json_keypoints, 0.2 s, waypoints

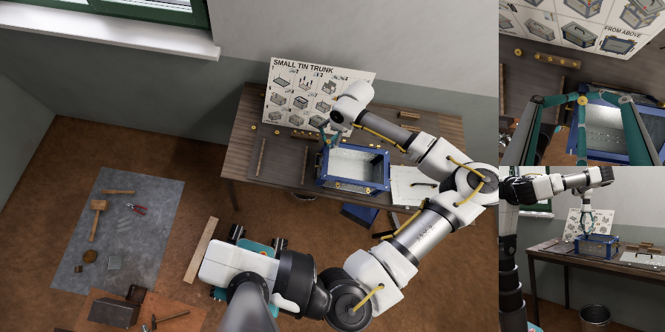R 580 -166 139, -1 0 -100, -23 -97 0, 17, tips 0 -13 200, 13 8 200, -14 8 200. Base. Camera 43 9 1050, 34 11 -93, 29 -96 0
{"arm": {"points": [581.0, -165.4, 258.6, 584.2, -147.5, 138.6, 575.8, -183.5, 138.7], "thumb": [0.0, -12.9, 199.9], "index": [13.0, 8.2, 199.5], "middle": [-14.2, 8.0, 199.9]}, "base": [0.0, 0.0, 0.000]}

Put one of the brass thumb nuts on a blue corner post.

{"arm": {"points": [579.1, -168.4, 257.2, 574.7, -148.9, 137.2, 584.0, -187.5, 137.2], "thumb": [0.0, -15.0, 199.3], "index": [14.9, 9.2, 198.8], "middle": [-14.2, 8.2, 199.4]}, "base": [-0.1, 0.0, 0.000]}
